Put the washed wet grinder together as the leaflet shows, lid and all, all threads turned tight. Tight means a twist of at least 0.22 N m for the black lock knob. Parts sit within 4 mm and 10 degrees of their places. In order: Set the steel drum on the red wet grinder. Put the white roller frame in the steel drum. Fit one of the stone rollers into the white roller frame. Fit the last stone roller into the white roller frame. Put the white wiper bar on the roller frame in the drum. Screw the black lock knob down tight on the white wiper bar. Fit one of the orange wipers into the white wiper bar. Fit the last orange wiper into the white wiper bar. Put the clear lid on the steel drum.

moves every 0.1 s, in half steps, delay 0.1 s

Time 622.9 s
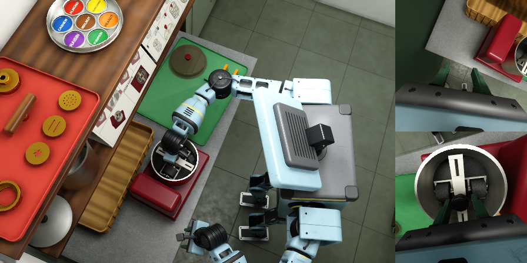C568 R485903380500600500473500404046e532847441 L498876292459591509521500598050e562837223

R500500500498392499500
R500500500499394497500
R500500500501398498500
R500500500500432500500
hold
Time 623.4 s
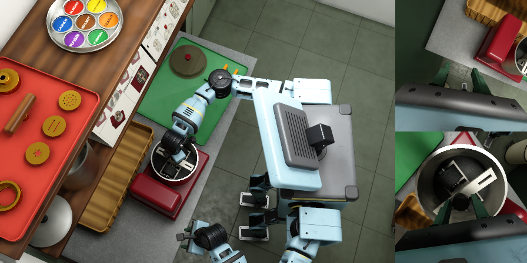C568 R485903380500600500563500422046e532846441 L498876292459591509521500598050e562837223

hold
R500500500500500500460
R500500500500500500460
R500500500500500500460
R500500500500500500490
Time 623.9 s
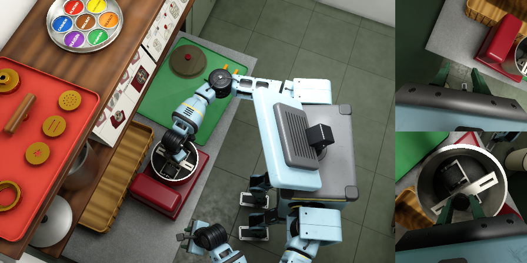C568 R485903380500600500567500425036e532846441 L499876292459591509521500598050e562837223

R500500500500506500490
R500500500500542500490
R500500500500582500500
R500500500502602501500
R500500500502606501500
